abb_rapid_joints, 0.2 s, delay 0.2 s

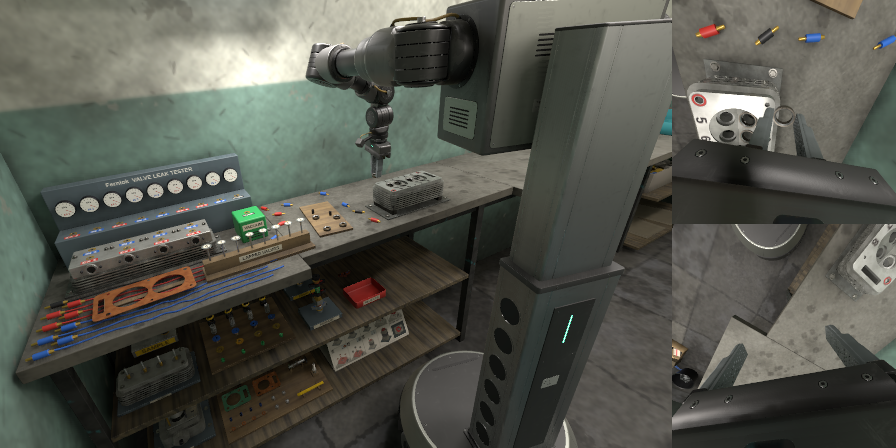R joints 123 35 -127 123 -62 13 -158, 450 -261 1102, 0 0 -100, 48 88 0, 110. L joints 89 21 -113 93 -66 -9 81, 550 177 932, 12 2 -99, 98 15 12, 29. Torso joints 840. Base. Camera -598 597 1341, 87 -19 -45, -24 -97 -6
T_ROB_R: MoveAbsJ [122.7,34.8,-126.8,123.3,-61.9,13.5,-158.4], vmax, fine, tool0;
T_ROB_R: g_MoveTo 110.0;
T_ROB_L: MoveAbsJ [89.3,21.0,-113.0,93.2,-65.9,-9.0,80.8], vmax, fine, tool0;
T_ROB_L: g_MoveTo 29.0;
Set_torso [840.1];
Set_base [0.0,0.0,0.0];

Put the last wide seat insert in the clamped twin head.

T_ROB_R: MoveAbsJ [123.1,34.8,-126.6,123.4,-62.0,13.9,-158.3], vmax, fine, tool0;
T_ROB_L: MoveAbsJ [88.6,7.0,-111.6,90.2,-69.3,-12.1,96.5], vmax, fine, tool0;
T_ROB_L: g_MoveTo 23.0;
Set_torso [837.4];
Set_base [0.1,0.0,0.0];
